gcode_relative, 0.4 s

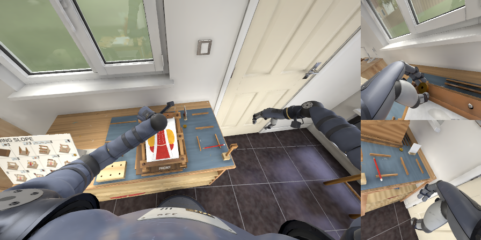R 582 -416 987, 0 0 -100, 59 81 0, 49, tips 15 15 124, 23 79 126, 6 79 125, -10 40 67, -21 39 60. L 549 228 1024, 41 11 -91, -46 -83 -31, 22, tips 15 -27 125, 24 -64 126, 6 -65 126, -10 -40 66, -21 -39 59. Base. Head 6 52. Camera 125 8 1558, 61 6 -79, 11 -99 0

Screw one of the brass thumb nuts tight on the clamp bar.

T1 G91 G1 X0.0 Y0.0 Z0.0 A0.0 B0.0 C0.0 S49.4
T2 G91 G1 X0.5 Y-0.3 Z-0.6 A0.7 B0.4 C-1.8 S4.2
T2 M100 (thumb) 2.0 -17.6 -6.5
T2 M100 (index) -1.7 9.2 -3.6
T2 M100 (middle) 0.0 7.2 -4.2
T2 M100 (ring) 0.0 0.0 -3.6
T2 M100 (little) 0.1 -0.4 -2.4
